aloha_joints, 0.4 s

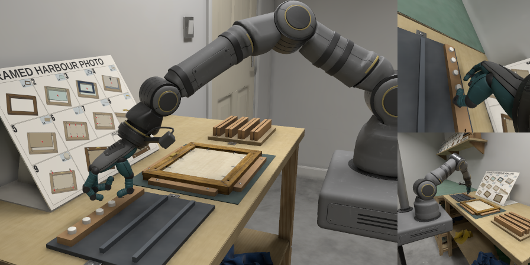R joints -10 52 37 77 -41 25 14, 533 357 32, 0 0 -100, 71 71 0, 13, tips 14 21 90, 14 58 91, 5 36 62. Torso joints 539. Base. Camera 108 904 352, 39 -88 -27, -91 -40 0
[-0.169, 0.901, 0.648, 1.349, -0.722, 0.438, 0.238, 0.17, 0.014, 0.021, 0.090, 0.014, 0.058, 0.091, 0.005, 0.036, 0.062, 0.539, 0.000, 0.000, 0.000]

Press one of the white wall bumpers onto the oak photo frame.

[-0.189, 0.919, 0.620, 1.347, -0.737, 0.417, 0.253, 0.09, 0.014, 0.026, 0.090, 0.014, 0.053, 0.091, 0.005, 0.036, 0.063, 0.539, 0.000, 0.000, 0.000]
